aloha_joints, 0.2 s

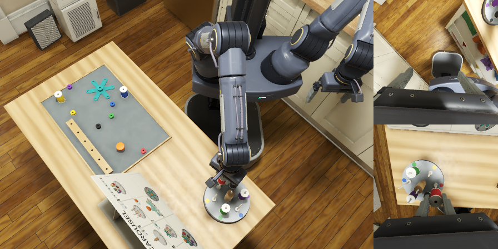R joints -30 49 -32 79 4 60 45, 550 -138 149, 0 0 -100, -65 -76 0, 29. L joints -15 -4 2 115 -20 76 23, 318 205 294, 0 0 -100, 0 -100 0, 110. Torso joints 505. Base. Camera 874 -314 1185, -45 5 -89, 1 100 5
[-0.260, -0.072, 0.039, 1.999, -0.342, 1.332, 0.399, 1.00, -0.520, 0.848, -0.561, 1.377, 0.075, 1.046, 0.788, 0.26, 0.505, 0.000, 0.000, 0.000]

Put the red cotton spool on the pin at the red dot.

[-0.260, -0.071, 0.038, 1.999, -0.342, 1.332, 0.398, 1.00, -0.502, 0.880, -0.550, 1.397, 0.084, 0.990, 0.783, 0.00, 0.505, 0.000, 0.000, 0.000]
